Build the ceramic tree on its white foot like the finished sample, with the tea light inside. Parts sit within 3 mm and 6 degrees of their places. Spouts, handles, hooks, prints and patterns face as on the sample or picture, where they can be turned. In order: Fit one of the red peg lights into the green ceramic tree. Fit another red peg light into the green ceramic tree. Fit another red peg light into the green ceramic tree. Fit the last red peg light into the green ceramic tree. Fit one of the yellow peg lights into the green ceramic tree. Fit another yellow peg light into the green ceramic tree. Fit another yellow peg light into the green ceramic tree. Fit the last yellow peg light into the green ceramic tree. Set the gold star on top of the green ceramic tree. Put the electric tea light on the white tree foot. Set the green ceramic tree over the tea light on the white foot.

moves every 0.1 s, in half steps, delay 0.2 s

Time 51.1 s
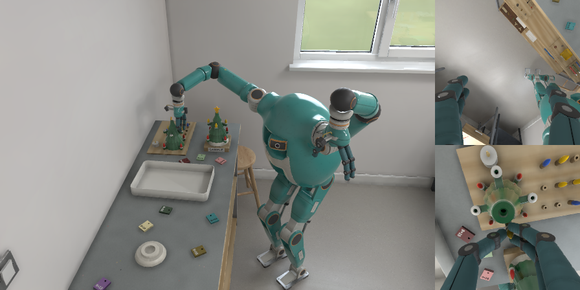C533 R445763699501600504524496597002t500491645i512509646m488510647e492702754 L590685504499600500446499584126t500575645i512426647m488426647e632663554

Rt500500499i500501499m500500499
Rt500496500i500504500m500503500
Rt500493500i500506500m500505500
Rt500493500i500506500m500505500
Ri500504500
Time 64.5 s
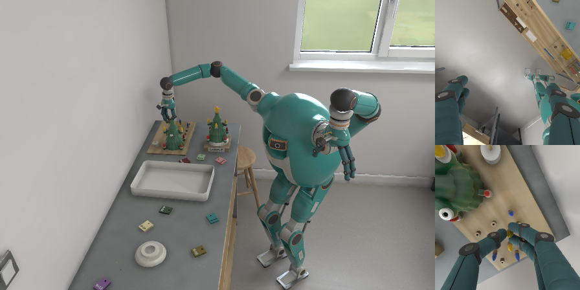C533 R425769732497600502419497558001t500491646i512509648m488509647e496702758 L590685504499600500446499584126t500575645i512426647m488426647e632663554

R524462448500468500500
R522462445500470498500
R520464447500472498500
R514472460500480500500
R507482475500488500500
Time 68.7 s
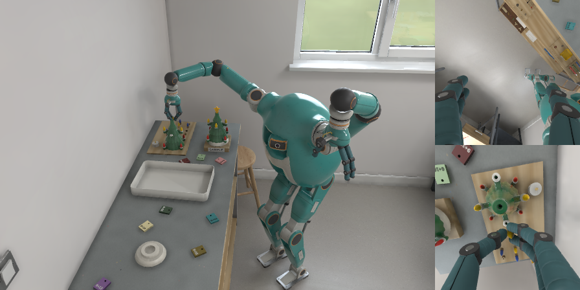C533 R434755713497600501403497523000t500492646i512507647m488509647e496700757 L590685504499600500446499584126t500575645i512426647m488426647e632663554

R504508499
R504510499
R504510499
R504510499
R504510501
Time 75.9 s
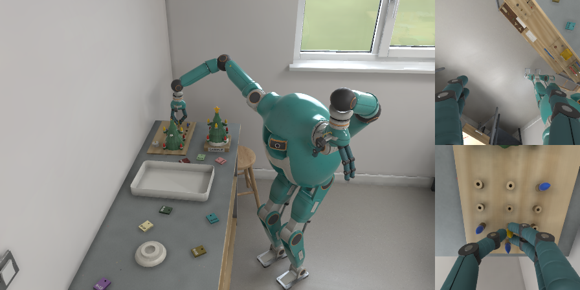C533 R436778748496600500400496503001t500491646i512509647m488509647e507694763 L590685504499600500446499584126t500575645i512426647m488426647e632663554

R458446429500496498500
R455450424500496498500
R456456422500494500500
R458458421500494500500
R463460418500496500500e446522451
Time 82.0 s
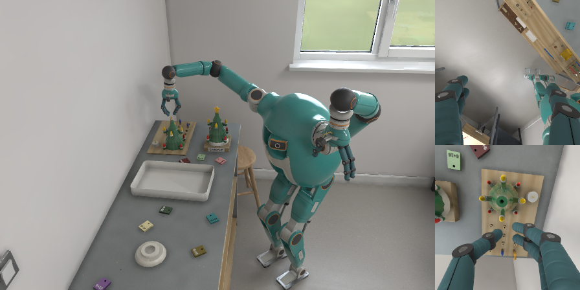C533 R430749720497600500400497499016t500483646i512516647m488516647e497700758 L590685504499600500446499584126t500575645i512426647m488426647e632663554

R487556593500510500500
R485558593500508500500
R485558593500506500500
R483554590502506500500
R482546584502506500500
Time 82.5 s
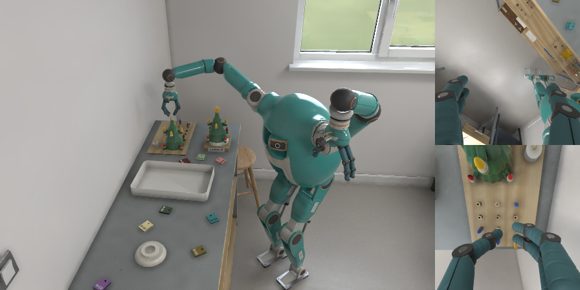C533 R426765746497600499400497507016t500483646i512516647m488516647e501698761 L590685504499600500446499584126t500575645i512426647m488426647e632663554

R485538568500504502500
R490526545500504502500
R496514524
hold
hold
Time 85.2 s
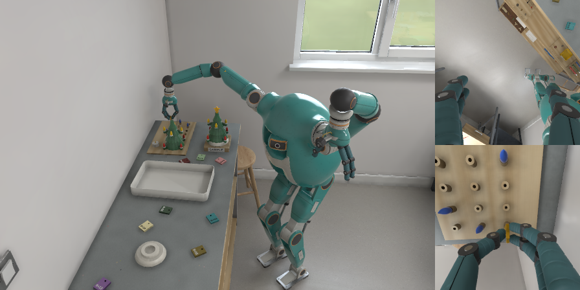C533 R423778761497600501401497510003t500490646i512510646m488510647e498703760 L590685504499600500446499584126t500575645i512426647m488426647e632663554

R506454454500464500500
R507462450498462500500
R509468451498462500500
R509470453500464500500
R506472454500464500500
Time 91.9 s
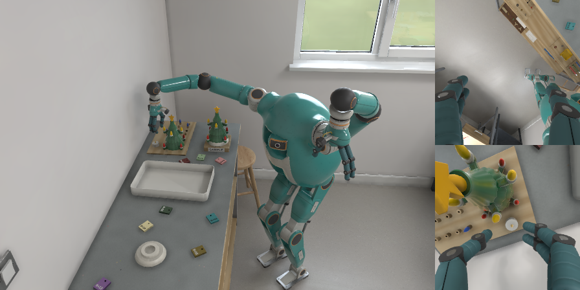C533 R412766701500600499456499410051t500465646i512534647m488533647e478711738 L590685504499600500446499584126t500575645i512426647m488426647e632663554

R482538499502508502500
R490520498500504500500
hold
hold
hold
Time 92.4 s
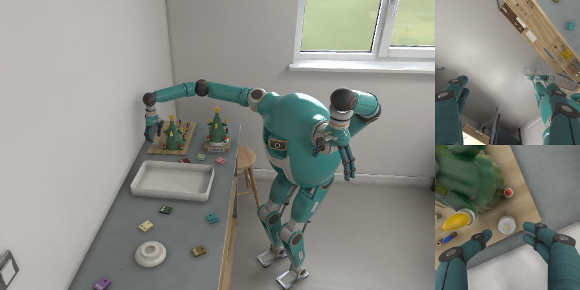C533 R407778700500600500447500415052t500465646i512534647m488534647e474719732 L590685504499600500446499584126t500575645i512426647m488426647e632663554

R502506502
R501514504
R499526504500500502500
R500532502t500505500i500496500m500495500
R500528502t500506500i500495500
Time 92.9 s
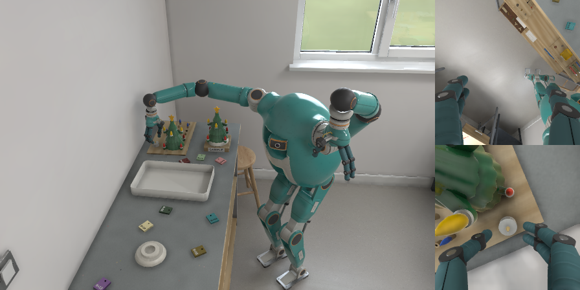C533 R407781701500600500447500415052t500465646i512534647m488534647e475720733 L590685504499600500446499584126t500575645i512426647m488426647e632663554

R500518500i500495500m500495500
Rt500506500i500495500m500494500
R500502498t500506500i500495500m500494500
Rt500506500i500495500m500494500
R500502500t500506500i500495500m500494500
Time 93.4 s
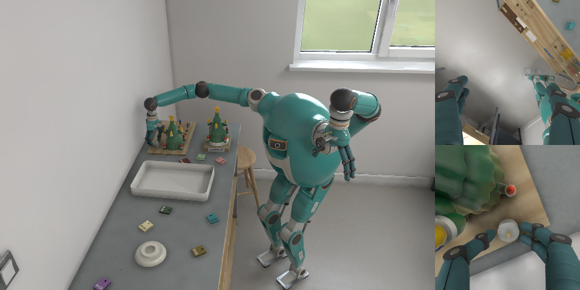C533 R407785701499600500447500415037t500473646i512527647m488526647e475721733 L590685504499600500446499584126t500575645i512426647m488426647e632663554

Ri500495500m500498500
Rt500501499i500498500m500500499
Rt500506498i500497499m500495499
Rt500510496i500494498m500492497
Rt500512497i500493498m500491498
R500500500t500511497
R500498500i500493498m500491498
R500486500
R501474496
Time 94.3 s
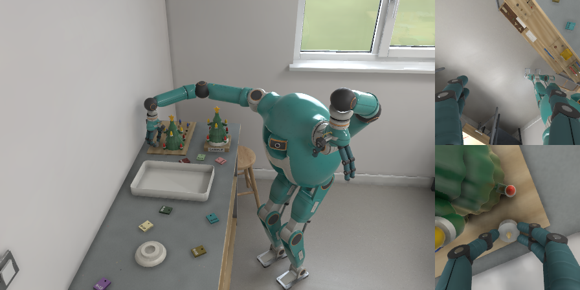C533 R407785701499600500447500415029t500478646i512524647m488524647e475721733 L590685504499600500446499584126t500575645i512426647m488426647e632663554

R502460478500498500500t500511496i500492498
R504452456500496500500
R511456429500494500500m500490497
R519468408500492498500
R529478402500492498500e487492461
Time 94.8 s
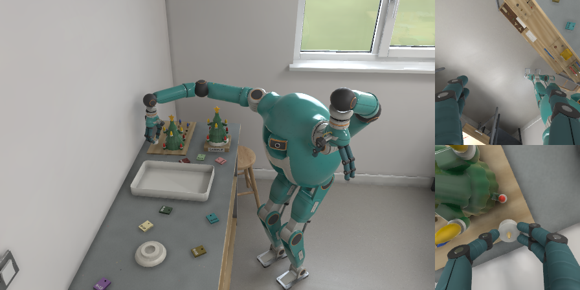C533 R408776694499600500449499414029t500478646i512524646m488524647e474719731 L590685504499600500446499584126t500575645i512426647m488426647e632663554

R535486399500490500500e489492463
R539492399500490500500e489498461
R541494402500490500500
R543494402500490498500
R543492400500490498500
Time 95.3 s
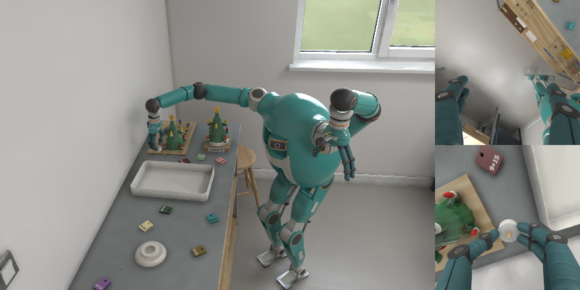C533 R417771667500600500456500410029t500478646i512524646m488524647e471717721 L590685504499600500446499584126t500575645i512426647m488426647e632663554

R543494400500490500500
R541492400498488500500
R539492399498490500500e497496430
R539492401500492500500e500494425
R536494407500492500500e504496425
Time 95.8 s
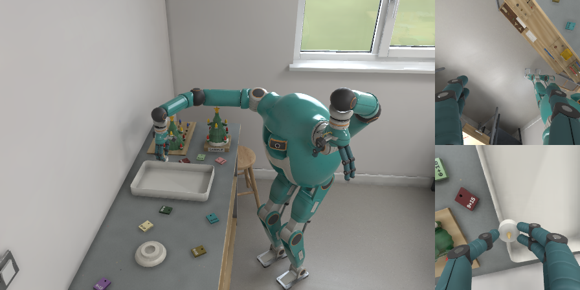C533 R429769640500600500466500406029t500478646i512524646m488524647e468719705 L590685504499600500446499584126t500575645i512426647m488426647e632663554

R532498418500494500500
R521498441500496500500
R513504464
R505502485
hold
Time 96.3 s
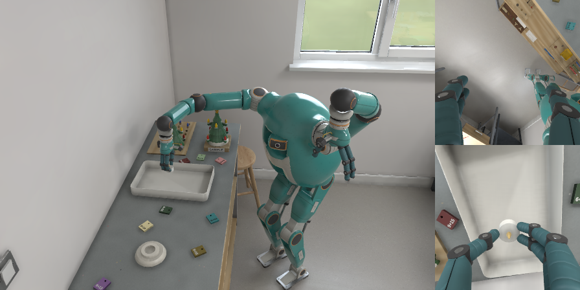C533 R437769618501600501471501404029t500478646i512524646m488524647e470718685 L590685504499600500446499584126t500575645i512426647m488426647e632663554

R500500500
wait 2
B502502501
B507506502
B512511503
B517516504
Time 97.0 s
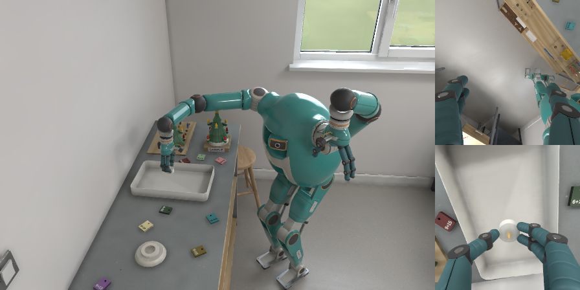C533 R438769617500600500471500404029t500478646i512524646m488524647e470718684 L590685504499600500445499584126t500575645i512426647m488426647e632663554

B521520505
B524524506
B528527507
B531530508
B534533509
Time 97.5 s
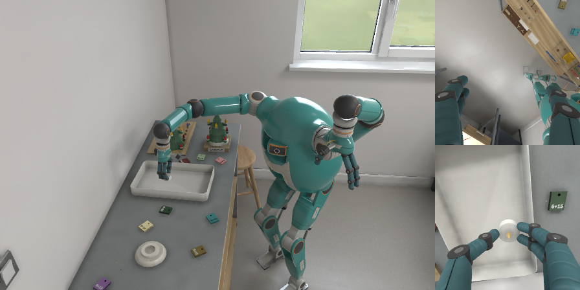C533 R435769599500600500473500404029t500478646i512524646m488524647e465718664 L590684489499600500444499583126t500575645i512426647m488426647e630663538

B536535509
B537536509
B538537510
B539538510
B538538510
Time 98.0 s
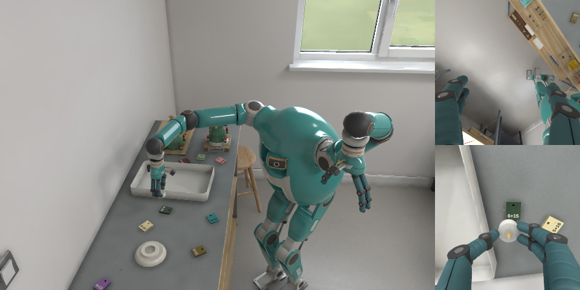C533 R432769570500600500476501403029t500478646i512524646m488524647e460718639 L590685465499600500441499581126t500575645i512426647m488426647e629663517

B537536510
B536535510
B535533509
B532530508
B528528507
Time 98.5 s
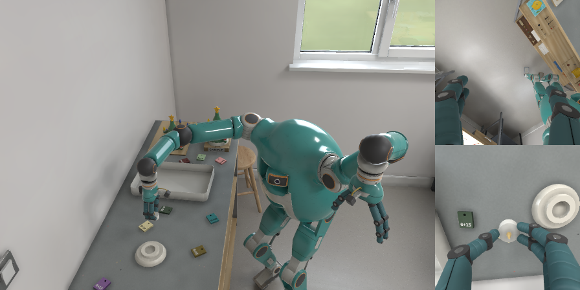C533 R429769532500600500480501402029t500478646i512524646m488524647e454718599 L591685434499600500438499578126t500575645i512426647m488426647e628663485

B525525506
B522521505
B517516505
B512512504
B508508502
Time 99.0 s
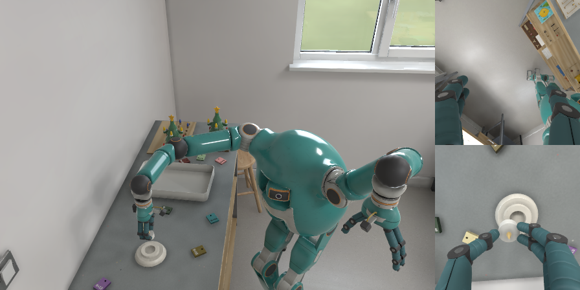C533 R428769509500600501483501402029t500478646i512524646m488524647e452718578 L593685414499600500436499577126t500575645i512426647m488426647e628663468

Ri500491497
hold
hold
hold
hold
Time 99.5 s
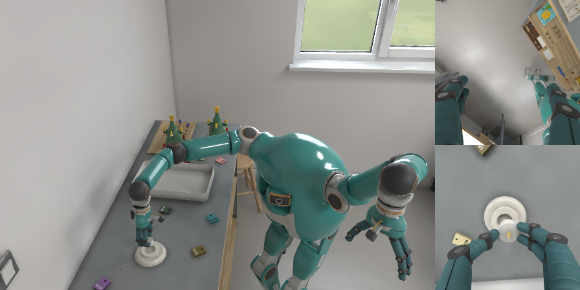C533 R428769504500600501483501401029t500478646i512523646m488523647e451718575 L593685411499600500436499577126t500575645i512426647m488426647e628663466

hold
hold
hold
R500508502
R499516504
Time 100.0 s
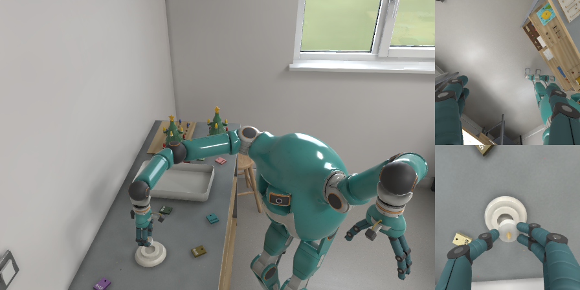C533 R428769504500600500483501401029t500477646i512523646m488523647e451718575 L593685411499600500436499577126t500575645i512426647m488426647e628663466

R499528506
R500536508
R500532508
R499520504
R500510502
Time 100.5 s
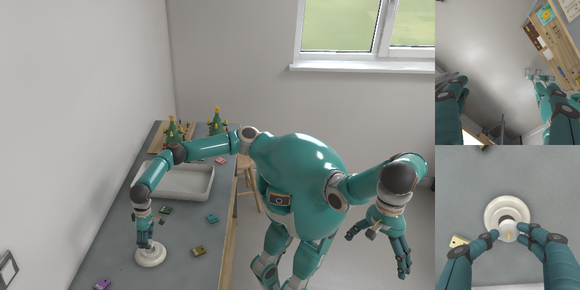C533 R428775506500600501483501401029t500477646i512523646m488523647e451722577 L593685411499600500436499577126t500575645i512426647m488426647e628663466

hold
hold
hold
R500502500
R500504500
R500508500
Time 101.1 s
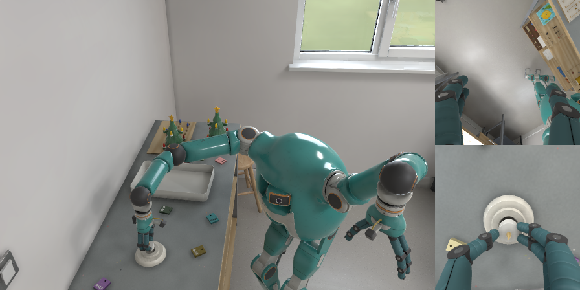C533 R428777506500600500483500401029t500477646i512523646m488523647e451723578 L593685411499600500436499577126t500575645i512426647m488426647e628663466

R500508500
R500508500
R500508500
R500510500
R500510500
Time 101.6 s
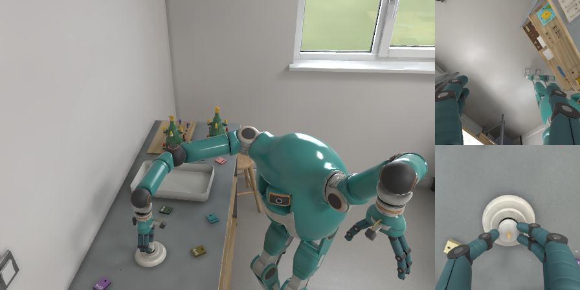C533 R428780507500600500483500401029t500477646i512523646m488523647e450724578 L593685411499600500436499577126t500575645i512426647m488426647e628663466

R500510500
R500508500
R500506500
hold
hold
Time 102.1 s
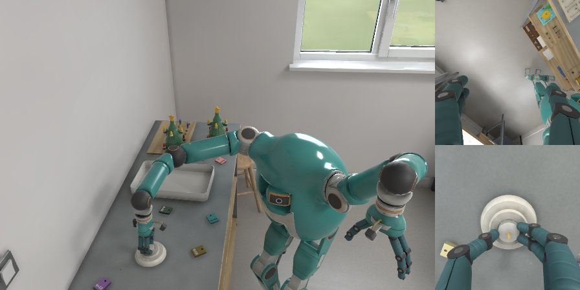C533 R428782506500600500483500401029t500477646i512523646m488523647e451725578 L593685411499600500436499577126t500575645i512426647m488426647e628663466

hold
Rt500506499i500496499m500495499
Rt500501500i500499500m500499500
Rt500498500i500501500m500502500
Rt500497500i500503500m500503500
Rt500497500i500504500m500504500
Rt500492500i500507500m500507500
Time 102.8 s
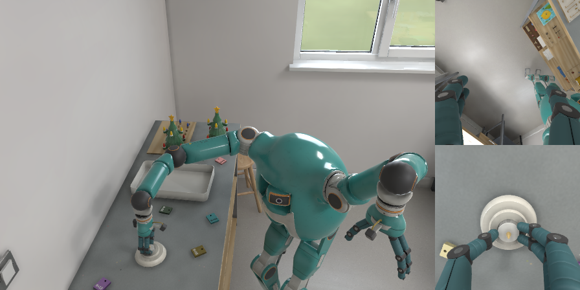C533 R428782506500600500483500401031t500476646i512524646m488524647e451725578 L593685411499600500436499577126t500575645i512426647m488426647e628663466

Rt500494500i500505500m500505500
hold
hold
hold
R500494500
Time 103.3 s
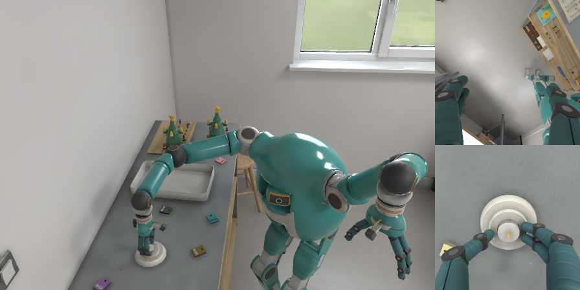C533 R428782506500600500483500401046t500468646i512531646m488531647e451725578 L593685411499600500436499577126t500575645i512426647m488426647e628663466

R500482500
R500462502
R500446508498500502500
R501438529
R499438559
R497448581500498500500t500506499i500495500m500495500e487468579
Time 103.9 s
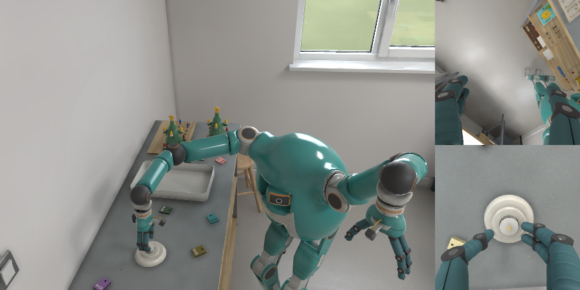C533 R428773508500600499483499401046t500468646i512531646m488531647e450720581 L593685411499600500436499577126t500575645i512426647m488426647e628663466

R497460593
R500470600498498498500m500495500
R501476602i500499500
R501480604t500506499i500496499m500496499
R501482604500498500500t500501500i500499500m500499500
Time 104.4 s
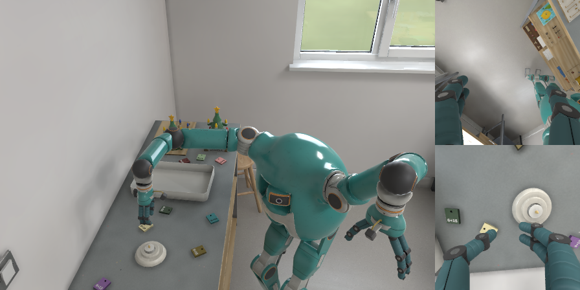C533 R427761529499600498484498401036t500473645i512527646m488527647e448715601 L593685411499600500436499577126t500575645i512426647m488426647e628663466

R501484606t500499500
R502484606498498500500t500497501
R503484604
R503484604
R503484604498498500500
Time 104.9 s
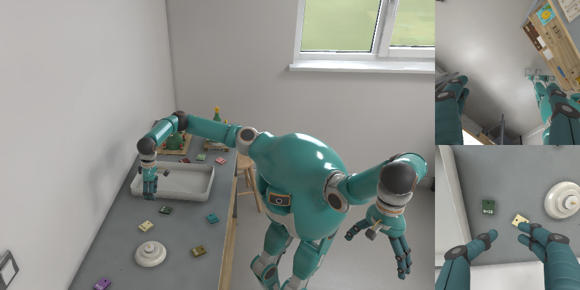C533 R427756561499600497486496401034t500474645i512525646m488525647e456708634 L593685411499600500436499577126t500575645i512426647m488426647e628663466

R503484604
R505484605
R505484605498498500500
R505484605
R507484605e573466546
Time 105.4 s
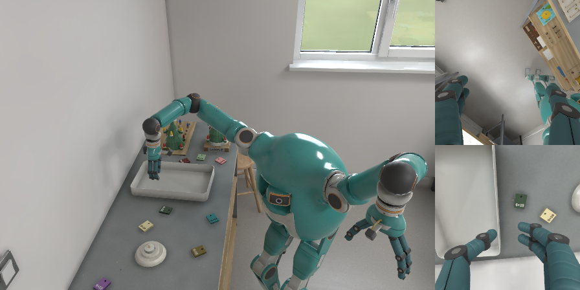C533 R428752589499600495487495401035t500474646i512525646m488525647e475696655 L593685411499600500436499577126t500575645i512426647m488426647e628663466

R507484605498498500500
R505482605
R505484605
R507482603498498500500
R507482603
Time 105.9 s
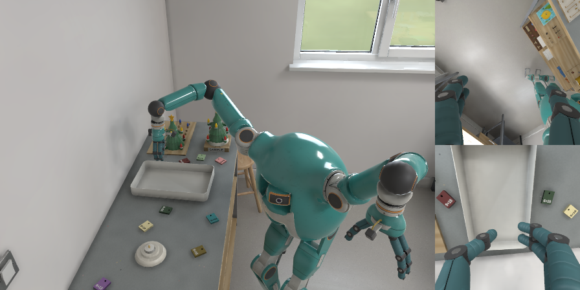C533 R429747618499600493489493401035t500474646i512525646m488525647e494688665 L593685411499600500436499577126t500575645i512426647m488426647e629663466

R507482605
R507482605500498500500
R507482603498498500500
R505482603
R505482603500498500500
